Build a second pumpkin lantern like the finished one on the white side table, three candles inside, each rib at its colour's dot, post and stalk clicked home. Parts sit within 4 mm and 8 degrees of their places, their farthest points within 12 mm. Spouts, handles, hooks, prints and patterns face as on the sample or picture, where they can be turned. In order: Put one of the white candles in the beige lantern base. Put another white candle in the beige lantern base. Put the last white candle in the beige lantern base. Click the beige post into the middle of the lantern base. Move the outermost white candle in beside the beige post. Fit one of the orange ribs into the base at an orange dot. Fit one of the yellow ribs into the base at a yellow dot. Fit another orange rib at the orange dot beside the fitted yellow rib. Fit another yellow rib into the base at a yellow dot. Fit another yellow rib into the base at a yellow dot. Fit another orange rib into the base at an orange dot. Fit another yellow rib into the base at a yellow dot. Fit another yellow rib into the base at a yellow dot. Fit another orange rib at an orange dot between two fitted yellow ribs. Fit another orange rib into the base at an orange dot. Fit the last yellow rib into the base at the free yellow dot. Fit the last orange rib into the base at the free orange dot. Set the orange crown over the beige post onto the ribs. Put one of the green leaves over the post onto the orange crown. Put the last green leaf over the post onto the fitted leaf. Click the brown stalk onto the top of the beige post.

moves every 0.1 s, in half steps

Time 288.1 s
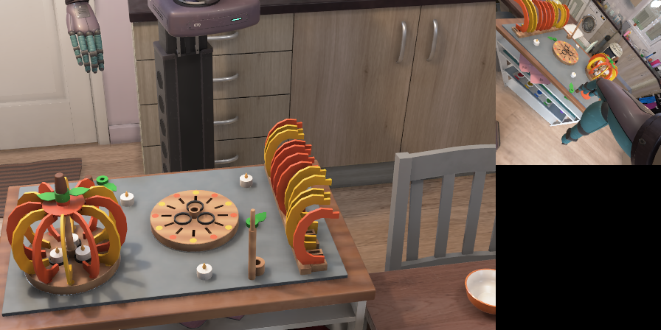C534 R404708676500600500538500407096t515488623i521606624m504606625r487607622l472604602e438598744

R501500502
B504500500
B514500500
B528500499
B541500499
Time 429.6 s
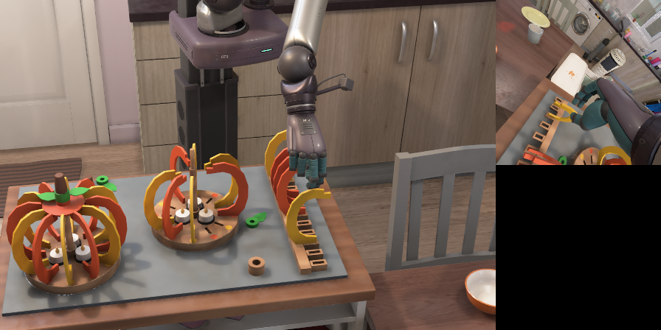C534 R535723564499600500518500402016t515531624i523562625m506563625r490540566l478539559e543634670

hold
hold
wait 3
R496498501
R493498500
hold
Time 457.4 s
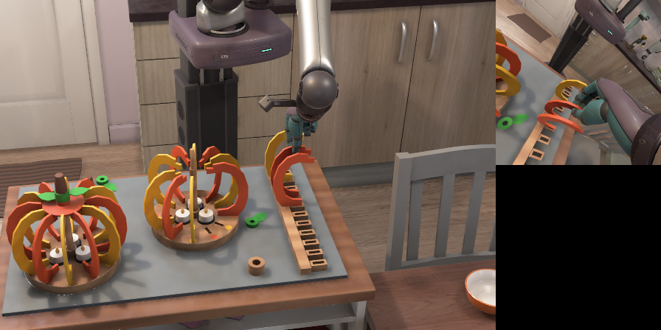C534 R528730606501600500484500599002t516541624i522558625m503557627r490540566l478539559e535639657

Rt500510496
hold
R498496501
R498486501504500502500
R497474500510500503500
R497466500512500503500e496512488
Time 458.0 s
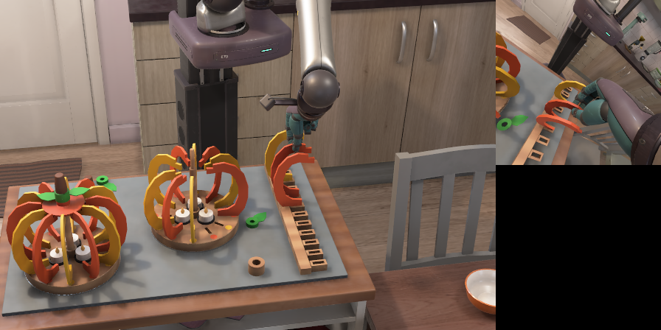C534 R528728606500600503484497599002t516541624i522558625m503557627r490540566l478539559e535640657

R497466500513500500500e499516488
R497476500508500501500
hold
hold
R498498501
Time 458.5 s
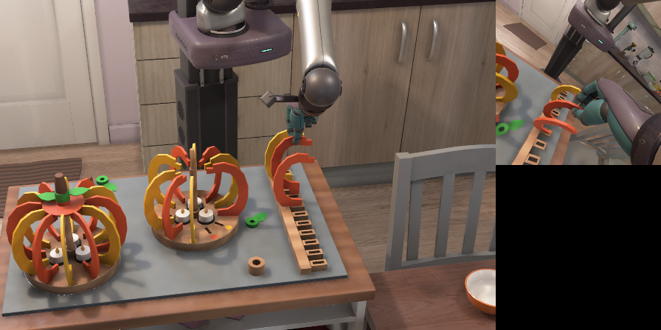C534 R528724606499600509484491598002t516541624i522558625m503557627r490540566l478539559e535642656

hold
R497494502
R495470504500498500500
R491442504500494500500
R479414508500482500500
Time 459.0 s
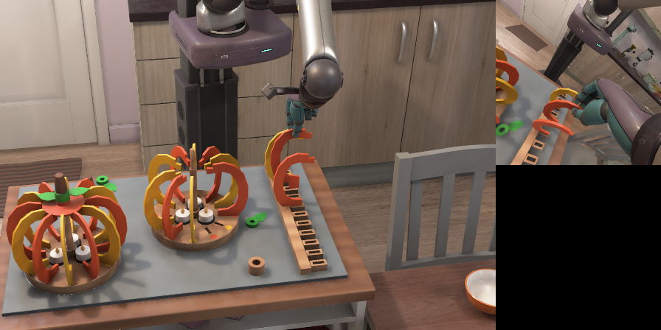C534 R528717606498600509481491598002t516541624i522558625m503557627r490540566l478539559e534639657

R468402514500470500500
R461404515502462499500
R459416516502458499500
R457432513501458502500
R457442510501456502500
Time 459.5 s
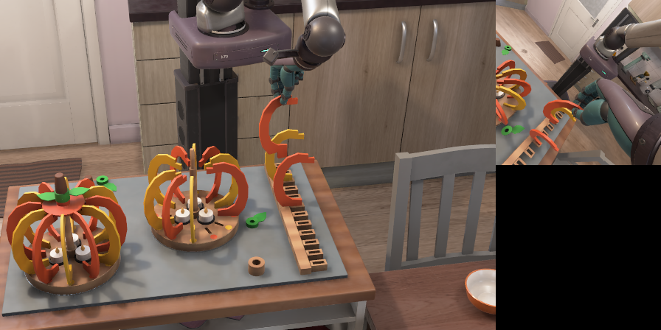C534 R519698609496600508453491588002t516541624i522558625m503557627r490540566l478539559e533627665

R458450507501456502500
R456456505501456502500
R458460501501456502500
R459464499501456502500
R461466495500458500500
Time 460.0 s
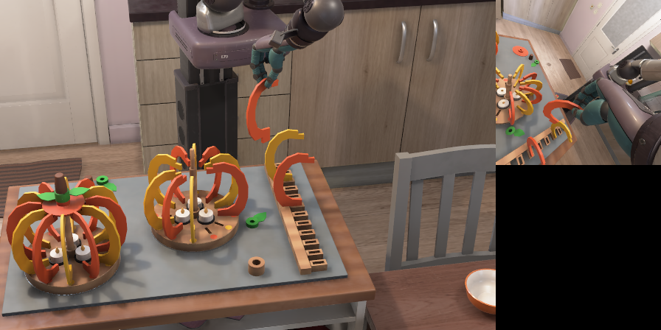C534 R510689609493599507426490566002t516541624i522558625m503557627r490540566l478539559e531619673

R461470492498458501500
R460474487498458501500
R461476485500456503500
R462478479501456502500
R462482476500456500500
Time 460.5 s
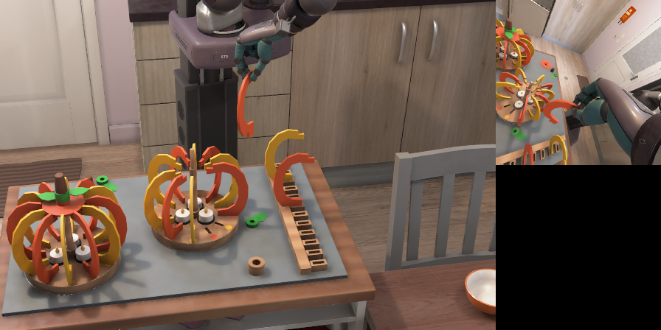C534 R502684605491599505408490538002t516541624i522558625m503557627r490540566l478539559e527612679

R463484471500456500500
R463486471498456501500
R463488465498456501500
R464492462498458501500
R465494457498458501500
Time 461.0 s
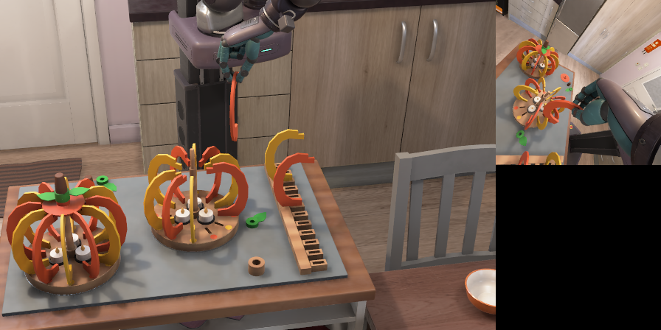C534 R494681597489599501401489505002t516541624i522558625m503557627r490540566l478539559e523608683

R465498454498458501500
R467502450498456501500
R466506448498456501500
R468512444498456501500
R468518441500456500500
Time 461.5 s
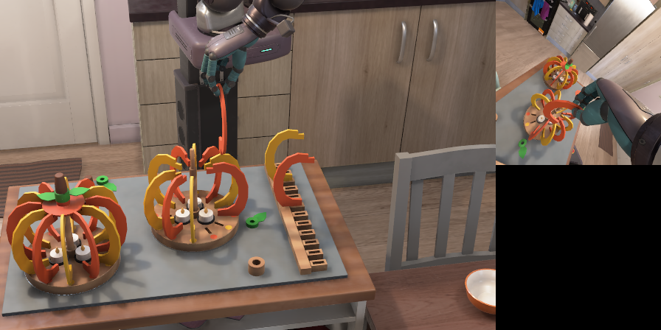C534 R487683585489599497405489471002t516541624i522558625m503557627r490540566l478539559e519606681

R467530437500456500500
R467546437498458501500
R471570445497464500500
R478594454497470500500
R487612472499480498500
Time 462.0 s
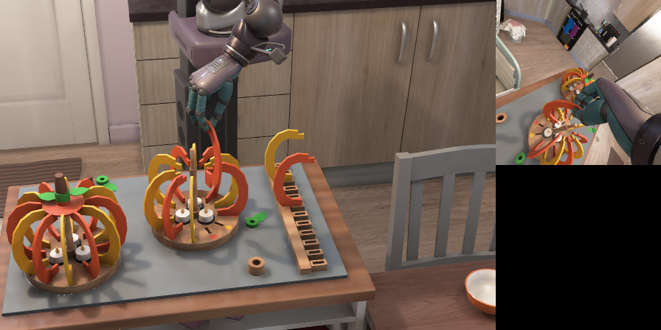C534 R481697571490599494417488445002t516541624i522558625m503557627r490540566l478539559e516610673

R493622488
R497618500
R497604502
R498576504
R498548504
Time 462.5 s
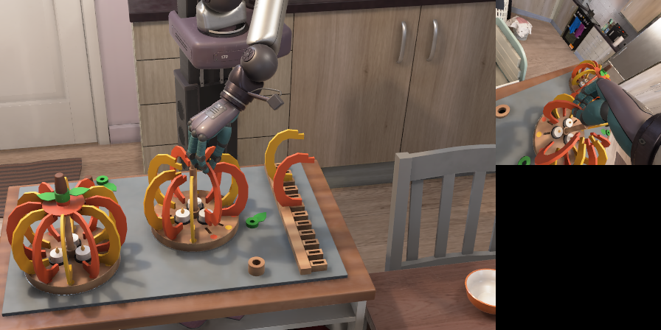C534 R481720571490599494419489443002t516541624i522558625m503557627r490540566l478539559e522620663

R498524504
hold
R498502501
hold
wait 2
R497502502
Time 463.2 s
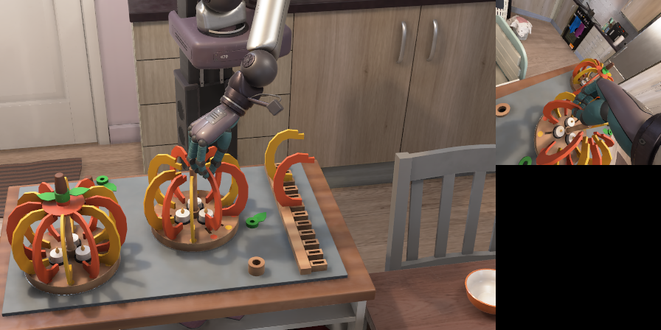C534 R481722571491599494419489443002t516541624i522558625m503557627r490540566l478539559e523622662

R496504501
R496504501
R497504500
R498504501
R498508501
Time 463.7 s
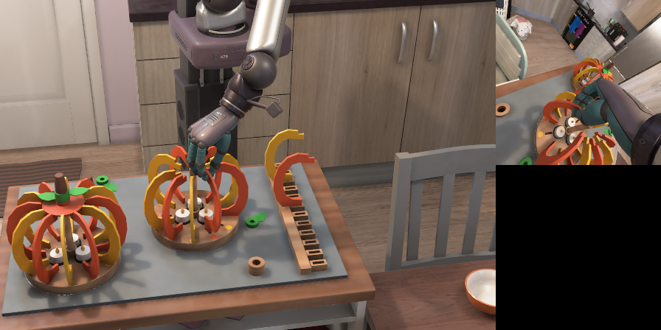C534 R480724570491599494419489443002t516541624i522558625m503557627r490540566l478539559e523623661

R498510501
R498510501
hold
hold
hold
R497504502
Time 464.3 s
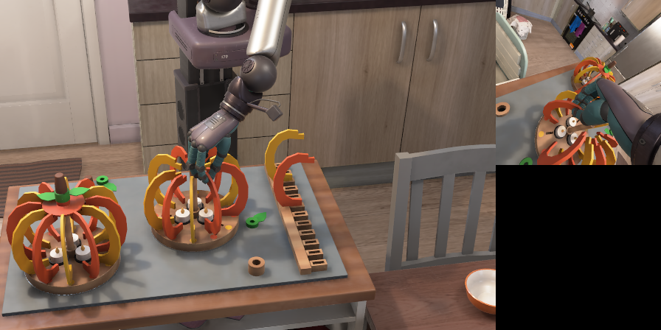C534 R480725570491599494419489443002t516541624i522558625m503557627r490540566l478539559e523624661

R497512502
R497516502
R500516503
hold
hold
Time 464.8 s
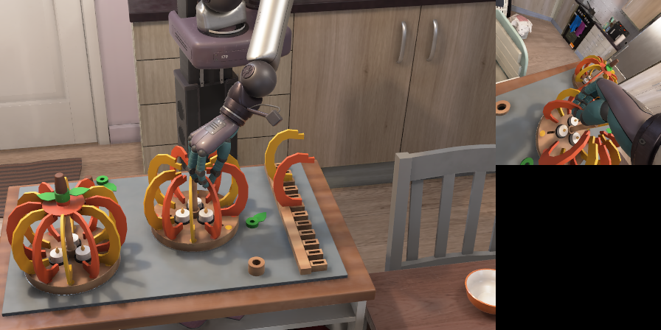C534 R481728571491599494419489443002t516541624i522558625m503557627r490540566l478539559e524626660

hold
Rt499502499i500496499m500497499
R498494501t500501500i500499500m500499500
R500472503500502500500t500499500i500501500m500501500
R502452506500506500500t500498500i500504500m500504500
R510444517500518500500t500496500i500506500m499506500
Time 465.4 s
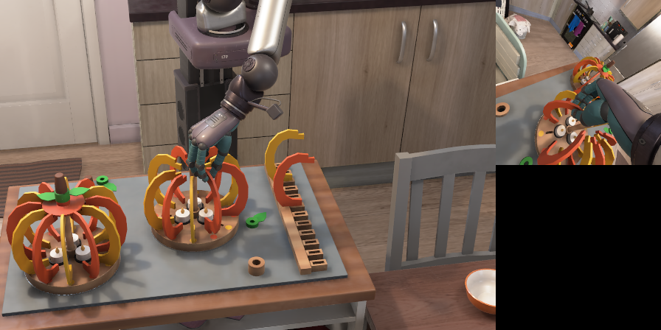C534 R481723571490599494417489445006t515539624i522560625m503559627r490540566l478539559e524624661

R522452529502530499500e505480524
R531466537502538499500t500495500i501501500m501503499
R533478537500542497500t500496500i501498500m503501499
R533486540500544497500t500496500i501498500m503500499
R533490540500544497500m502499499
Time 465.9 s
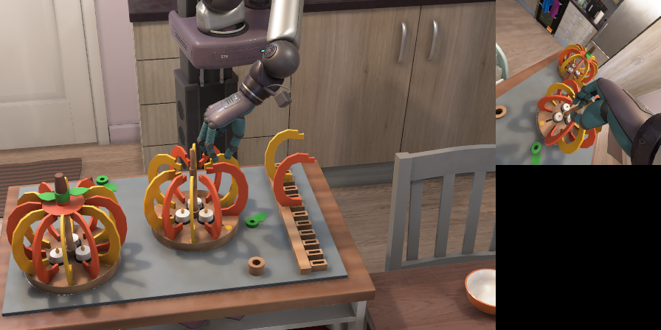C534 R488717579491600497404490473015t515532624i523562625m505563626r490540566l478539559e527621666

R531492541500544497500i501500500m501499499
R531494541502544496500
R530496540502544496500m501500500
R532498539500544497500
R532500539500544497500
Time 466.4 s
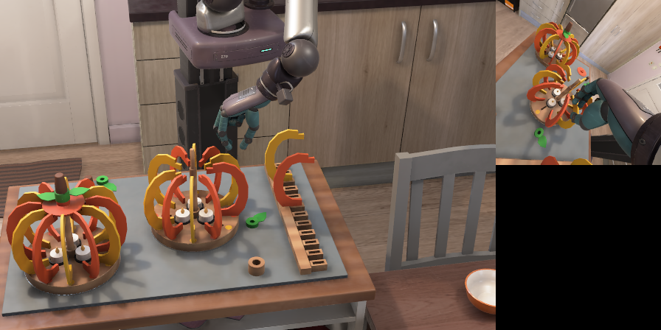C534 R496716588492600500401492507016t515532624i524562625m506562625r490540566l478539559e531624667

R533500540500544497500
R531500541500544497500
R531500541500544497500
R529502541500544497500
R530502540500544497500
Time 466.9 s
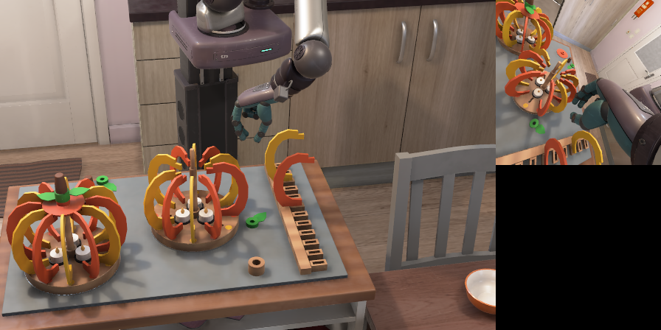C534 R504716597494600502409494541016t515532624i524562625m506562625r490540566l478539559e533626667

R530504540500544497500
R531504541500544497500
R531504541499544496500
R531504541498544497500
R531506541498544497500
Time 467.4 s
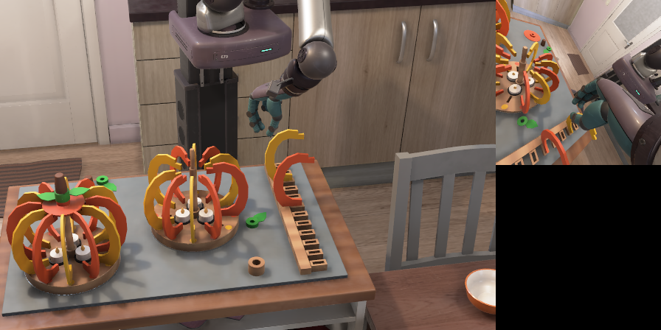C534 R511718606497600502428496569016t515532624i524562625m506562625r490540566l478539559e534627667

R531508541499544498500
R530508540499544498500
R530508540499544498500
R531510541498544497500
R531510541498544497500
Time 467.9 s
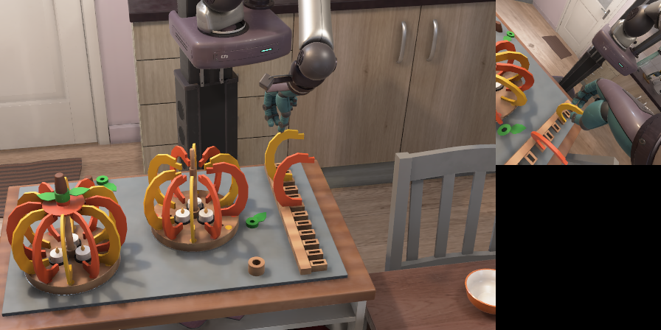C534 R519720615499600501456498590016t515532624i524562625m506562625r490540566l478539559e535627668

R531512541498544497500
R529514538499542498500
R523518533499534498500
R517520525499526498500
hold
